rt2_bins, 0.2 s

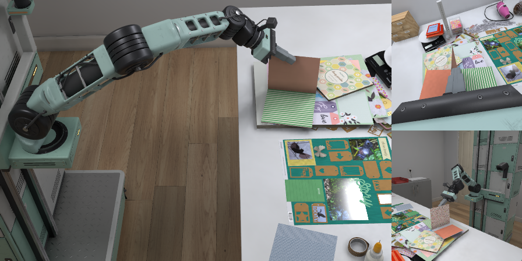R 956 67 167, 82 -4 -58, -5 -100 0, 0. Camera 784 -1249 1220, -7 70 -71, 100 4 -6

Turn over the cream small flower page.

0 133 155 122 128 128 128 255
